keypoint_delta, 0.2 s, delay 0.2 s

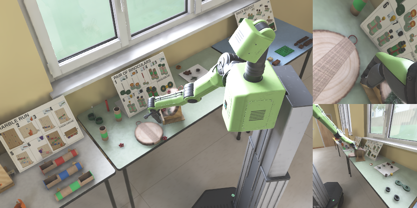R -64 1445 1308, 44 89 -11, -46 33 82, 0, tips 14 37 124, 18 49 125, 6 43 69, -10 41 61. Base. Camera 1480, -4 70 71, 100 6 0

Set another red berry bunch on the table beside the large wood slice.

R504501504499501502499501502t500505499i500501500m500500500r500500501
